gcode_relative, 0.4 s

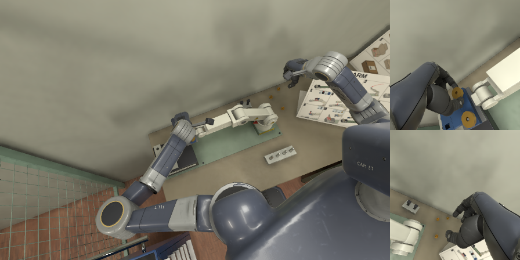R 473 -215 364, 1 0 -100, 99 -17 1, 19, tips 14 23 124, 15 71 126, 7 43 74, -9 40 66, -22 39 59. L 475 249 282, -1 0 -100, -100 6 1, 10, tips 16 -29 124, 15 -65 125, 6 -43 66, -10 -40 59, -21 -40 53. Base. Camera 98 245 1065, 41 -3 -91, -34 -93 -13

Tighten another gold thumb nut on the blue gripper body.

T1 G91 G1 X0.4 Y0.1 Z-0.1 A0.0 B0.0 C0.0 S18.6
T2 G91 G1 X0.8 Y0.4 Z0.4 A0.2 B-0.2 C-28.3 S0.0
T2 M100 (thumb) 0.3 -5.6 -2.6
T2 M100 (index) 1.0 6.8 -3.3
T2 M100 (middle) 0.1 -1.0 -1.5
T2 M100 (ring) -0.8 -1.6 -2.1
T2 M100 (little) -0.5 -1.4 -2.4
